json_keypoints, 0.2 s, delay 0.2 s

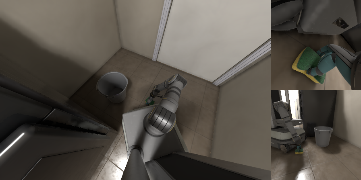R 325 -106 19, 10 -10 -99, -47 87 -13, 41, tips 11 8 105, 17 62 106, 3 63 106. Camera 3 141 968, 47 -12 -87, -25 -97 0
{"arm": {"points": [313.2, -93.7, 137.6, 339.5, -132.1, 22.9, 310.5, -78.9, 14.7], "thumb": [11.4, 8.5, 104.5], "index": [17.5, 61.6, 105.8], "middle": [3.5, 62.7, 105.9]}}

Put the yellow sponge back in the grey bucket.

{"arm": {"points": [331.1, -159.8, 137.9, 352.5, -190.1, 21.7, 331.4, -151.7, 16.1], "thumb": [13.0, 19.1, 104.2], "index": [17.4, 58.5, 104.9], "middle": [3.6, 59.7, 105.4]}}
